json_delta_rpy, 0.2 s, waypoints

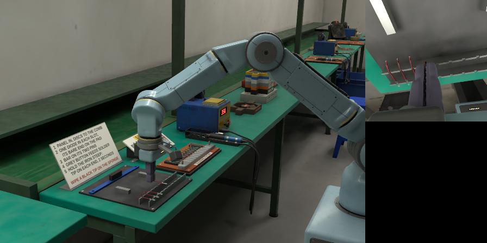R 595 281 47, 0 -1 -100, 0 -100 1, 1. Base. Camera -7 1282 546, 43 -86 -28, -89 -45 1

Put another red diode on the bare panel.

{"arm": {"position": {"x": 3.1, "y": -32.4, "z": 11.0}, "rotation": {"roll": 0.0, "pitch": 0.1, "yaw": 0.0}, "grip": 0.00}, "base": {"forward": 0.0, "left": -0.2, "turn_left": 0.0}}
